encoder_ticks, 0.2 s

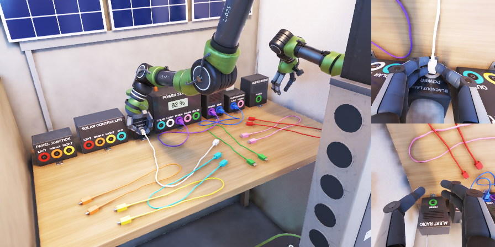R joints -9 -12 114 -41 -97 -84, 413 -244 136, 18 0 -98, 0 100 0, 31, tips 0 -24 145, 12 23 146, -12 23 147. L joints 13 15 69 -34 -74 -97, 552 371 45, 6 -10 -99, 4 99 -10, 10, tips 0 12 143, 12 -16 146, -12 -15 146. Torso joints 734. Base. Camera -450 679 584, 80 -41 -45, -47 -88 -4
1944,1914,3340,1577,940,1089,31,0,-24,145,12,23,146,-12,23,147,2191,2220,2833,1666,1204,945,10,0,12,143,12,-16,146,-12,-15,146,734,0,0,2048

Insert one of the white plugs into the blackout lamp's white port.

1944,1915,3339,1577,939,1089,31,0,-25,145,12,23,147,-12,23,147,2191,2219,2835,1665,1204,947,0,0,-25,117,12,19,127,-12,19,127,734,1,0,2047
